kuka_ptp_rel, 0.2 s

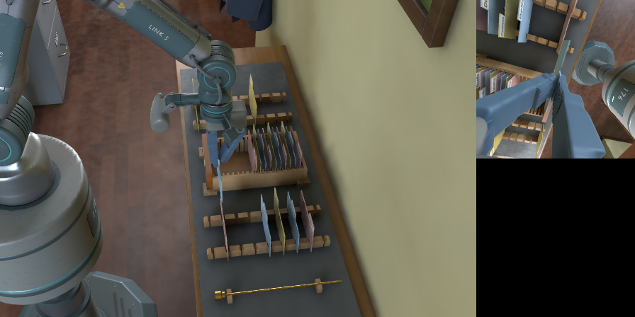R joints 13 17 116 -3 47 -93, 474 -110 184, -2 -3 -100, -99 13 1, 1. Torso joints 221. Base. Camera 305 -898 1041, 18 66 -73, 97 -26 1

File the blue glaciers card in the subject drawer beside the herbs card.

PTP_REL {A1 -5.03, A2 2.73, A3 -3.65, A4 -0.12, A5 1.09, A6 5.11}
GRIP(0.0)
